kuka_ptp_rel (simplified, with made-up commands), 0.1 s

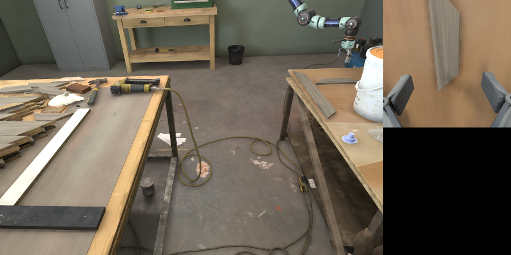R joints -46 38 58 0 -96 135, 389 395 160, 0 0 -100, -100 -1 0, 96. Torso joints 300. Base. Camera 2081 -496 779, -82 -8 -56, -6 100 -6

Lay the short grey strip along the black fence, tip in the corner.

; hold
